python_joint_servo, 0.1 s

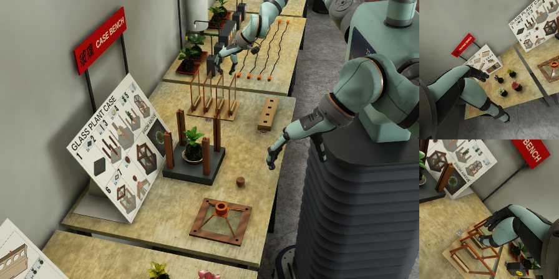R joints 55 100 -78 129 50 -55 100, 403 -383 212, 6 -1 -100, 98 -20 6, 20, tips 13 23 105, 18 57 105, 3 56 105. L joints -16 95 49 121 122 -98 61, 353 406 452, 0 0 -100, -100 0 0, 81, tips 13 10 103, 18 -89 104, 3 -89 105. Torso joints 342. Base. Camera 560 1046 1007, -5 -79 -61, -100 8 -2
right.servo_j([0.955, 1.748, -1.356, 2.260, 0.874, -0.953, 1.741])
right.gripper.move(0.020)
right.move_thumb(0.013, 0.023, 0.105)
right.move_index(0.018, 0.057, 0.105)
right.move_middle(0.003, 0.056, 0.105)
left.servo_j([-0.283, 1.660, 0.851, 2.104, 2.134, -1.702, 1.059])
left.gripper.move(0.081)
left.move_thumb(0.013, 0.010, 0.103)
left.move_index(0.018, -0.089, 0.104)
left.move_middle(0.003, -0.089, 0.105)
torso.move(0.342)
base.move(0.000, 0.000, 0.000)

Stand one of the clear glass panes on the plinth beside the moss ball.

right.servo_j([0.854, 1.805, -1.379, 2.246, 0.717, -0.884, 1.852])
right.gripper.move(0.007)
right.move_thumb(0.013, 0.025, 0.105)
right.move_index(0.018, 0.054, 0.105)
right.move_middle(0.003, 0.053, 0.105)
left.servo_j([-0.283, 1.661, 0.850, 2.104, 2.133, -1.701, 1.059])
